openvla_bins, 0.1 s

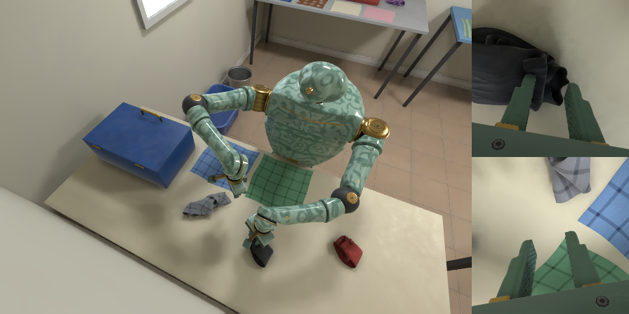R -6 142 890, -2 56 83, -40 -76 51, 32. L 76 330 880, -13 61 78, -58 -69 44, 32. Base. Camera 960, 1 -56 -83

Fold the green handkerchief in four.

128 128 128 128 128 128 74 129 122 122 129 127 124 75 128 128 128
